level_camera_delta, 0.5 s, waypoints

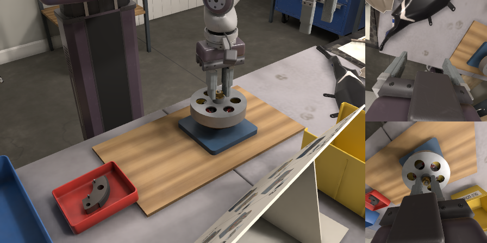R 76 476 746, 1 100 0, 95 -1 31, 25. L 346 404 961, 1 100 0, -73 1 -68, 94. Base. Camera 596, -1 60 80, 100 2 0

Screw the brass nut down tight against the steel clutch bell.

R500501500500502501475 L500500500 B500500500
